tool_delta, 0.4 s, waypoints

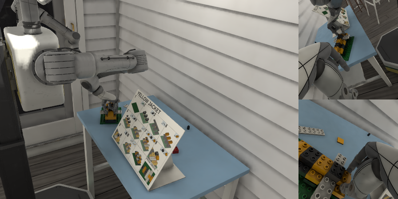R -182 760 1289, 2 100 0, 99 -2 12, 14, tips 15 30 134, 16 70 135, 7 49 68, -11 47 60. L -424 669 1573, 0 100 0, -66 0 75, 29, tips 13 -19 134, 16 -82 136, 7 -47 80, -11 -43 71. Base. Camera 1572, 3 46 89, 100 -6 0

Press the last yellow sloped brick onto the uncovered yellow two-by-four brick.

R500500498500500500501t500499500i501501500m500500501r500499500 L497458500500500500489t501490499i501512498m500500499r500500499 B500500500
